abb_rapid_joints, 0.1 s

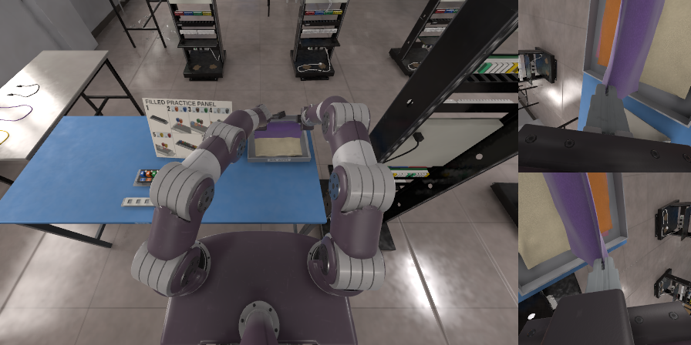R joints 2 47 28 59 10 6 -102, 699 -209 186, 63 0 -77, 77 0 63, 2. L joints -22 49 41 33 -39 23 144, 694 -8 191, 65 1 -76, -76 0 -65, 2. Torso joints 768. Base. Camera 13 -1 848, 52 0 -86, 0 -100 0
T_ROB_R: MoveAbsJ [2.2,47.0,28.1,59.4,10.4,6.1,-102.3], vmax, fine, tool0;
T_ROB_R: g_MoveTo 2.3;
T_ROB_L: MoveAbsJ [-22.1,49.2,40.5,33.4,-39.3,23.4,144.0], vmax, fine, tool0;
T_ROB_L: g_MoveTo 2.3;
Set_torso [767.8];
Set_base [0.0,0.0,0.0];

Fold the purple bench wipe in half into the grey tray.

T_ROB_R: MoveAbsJ [1.8,50.4,30.8,51.9,15.1,3.7,-106.6], vmax, fine, tool0;
T_ROB_R: g_MoveTo 0.7;
T_ROB_L: MoveAbsJ [-21.4,54.9,39.3,26.9,-43.5,22.3,146.9], vmax, fine, tool0;
T_ROB_L: g_MoveTo 1.7;
